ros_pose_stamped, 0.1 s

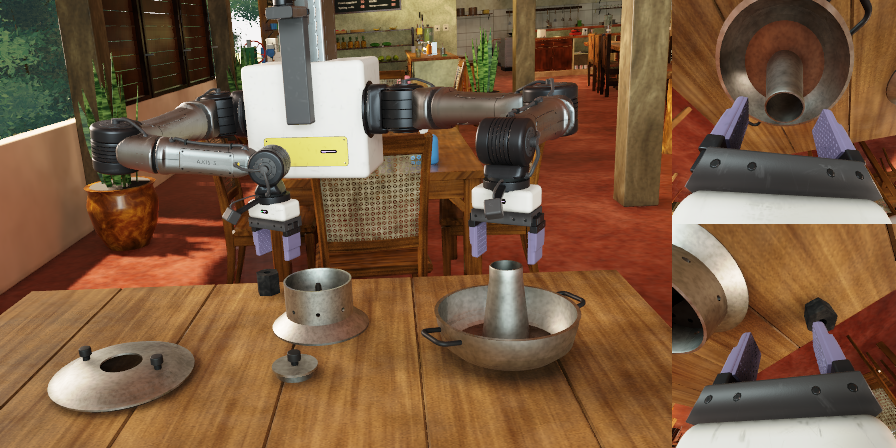R 397 31 110, 0 0 -100, -36 -93 0, 66. L 560 485 175, 0 0 -100, -31 -95 0, 80. Base. Camera 1611 530 526, -92 -28 -27, -27 96 -7
right_pose: {position: {x: 0.3968, y: 0.0314, z: 0.1098}, orientation: {x: -0.983, y: 0.183, z: -0.001, w: 0.002}}
right_gripper: {position: 0.0656}
left_pose: {position: {x: 0.5598, y: 0.4849, z: 0.1752}, orientation: {x: -0.987, y: 0.159, z: 0.000, w: 0.002}}
left_gripper: {position: 0.0800}
base: {forward: 0.0000, left: 0.0000, turn_left: 0.000}

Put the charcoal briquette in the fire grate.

right_pose: {position: {x: 0.3692, y: 0.0012, z: 0.0832}, orientation: {x: -0.972, y: 0.236, z: -0.001, w: 0.002}}
left_pose: {position: {x: 0.5599, y: 0.4846, z: 0.1756}, orientation: {x: -0.987, y: 0.159, z: 0.000, w: 0.002}}
